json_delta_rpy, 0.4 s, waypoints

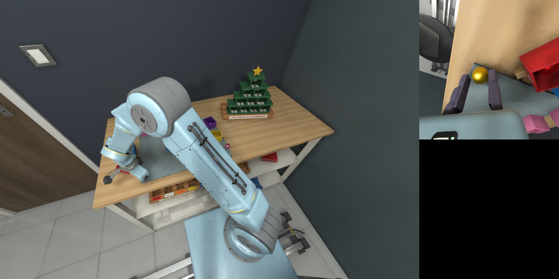R 412 366 32, 0 0 -100, 77 64 0, 35. Base. Camera 14 159 626, 63 -21 -75, -32 -95 0

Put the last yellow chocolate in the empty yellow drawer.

{"arm": {"position": {"x": 0.4, "y": 0.1, "z": -0.1}, "grip": 0.34}}
